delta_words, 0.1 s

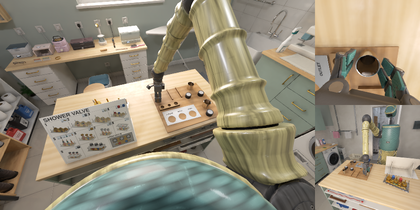R 3 701 669, 1 100 0, -3 0 100, 72. Base. Head -16 50. Camera 1615, 0 77 64, 100 0 0

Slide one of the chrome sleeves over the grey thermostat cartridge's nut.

R right 0 close 22 B500500500
